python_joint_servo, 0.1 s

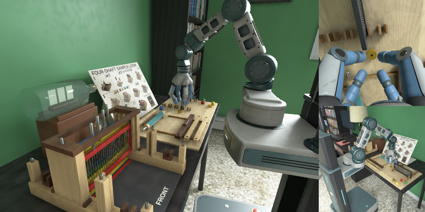R joints 95 -75 23 113 0 44 -137, 382 -289 80, 0 0 -100, -46 89 0, 38, tips 0 -29 157, 28 0 157, 0 29 158, -28 0 158. Torso joints 503. Base. Camera 268 679 388, 23 -92 -33, -97 -25 2
arm.servo_j([1.657, -1.304, 0.394, 1.980, -0.002, 0.767, -2.399])
arm.gripper.move(0.038)
arm.move_thumb(0.000, -0.029, 0.157)
arm.move_index(0.028, 0.000, 0.157)
arm.move_middle(0.000, 0.029, 0.158)
arm.move_ring(-0.028, 0.000, 0.158)
torso.move(0.503)
base.move(0.000, 0.000, 0.000)

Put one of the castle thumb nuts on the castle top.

arm.servo_j([1.654, -1.301, 0.438, 1.995, -0.003, 0.706, -2.396])
arm.move_middle(0.000, 0.028, 0.157)
arm.move_ring(-0.028, 0.000, 0.157)
